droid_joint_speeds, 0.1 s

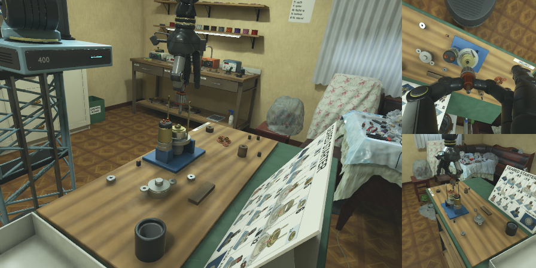R joints 21 26 39 126 -26 35 -66, 556 121 256, 0 3 -100, -24 97 3, 14, tips 0 -21 157, 30 101 174, 0 16 160, -30 95 176. Torso joints 629. Base. Camera 913 -564 426, -35 86 -38, 91 41 10

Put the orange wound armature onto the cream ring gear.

[-0.08, 0.04, -0.09, 0.04, -0.11, -0.09, 0.07, 1.00, 0.000, 0.000, 0.000, 0.000, 0.000, 0.000, 0.000, 0.000, 0.000, 0.000, 0.000, 0.000, 0.000, 0.000, 0.000, 0.00]
